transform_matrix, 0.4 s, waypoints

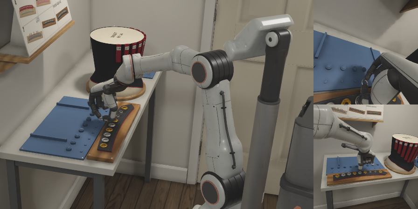R 654 -248 25, 0 1 -100, 96 -27 0, 5, tips 24 47 155, 25 85 157, 9 62 93, -14 58 83, -30 59 75. Base. Camera -259 1199 955, 38 -81 -45, -89 -45 6
matrix: 0.272 0.962 -0.001 0.654 0.962 -0.272 0.006 -0.248 0.005 -0.003 -1.000 0.025; gripper: 0.005; thumb: 0.024 0.047 0.155; index: 0.025 0.085 0.157; middle: 0.009 0.062 0.093; ring: -0.014 0.058 0.083; little: -0.030 0.059 0.075
base: 0.000 0.000 0.000

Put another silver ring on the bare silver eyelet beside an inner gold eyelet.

matrix: 0.273 0.962 -0.004 0.626 0.962 -0.273 0.003 -0.310 0.002 -0.005 -1.000 0.024; gripper: 0.000; thumb: 0.024 0.053 0.152; index: 0.026 0.078 0.154; middle: 0.009 0.064 0.089; ring: -0.015 0.060 0.080; little: -0.030 0.059 0.073
